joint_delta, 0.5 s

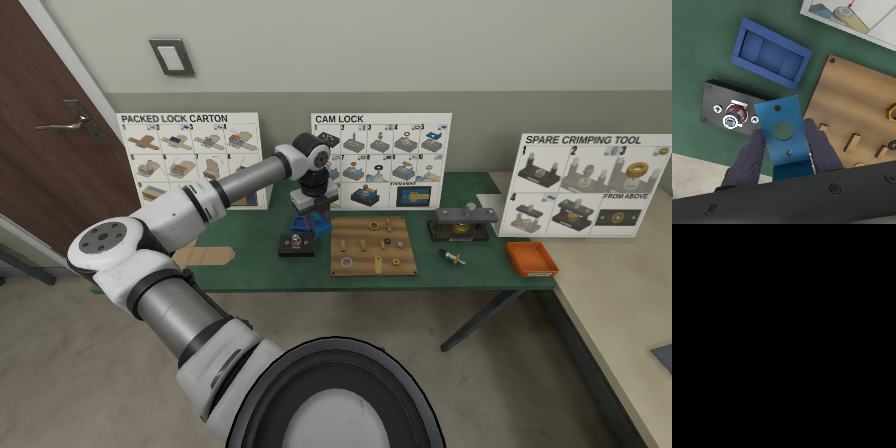R joints -61 90 91 110 90 88 -80, 708 51 96, 0 -1 -100, 53 -85 0, 43. Torso joints 646. Base. Head 0 50. Camera 247 0 633, 64 0 -77, 0 -100 0

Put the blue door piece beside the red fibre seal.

R417506506522498495013490 B500500500
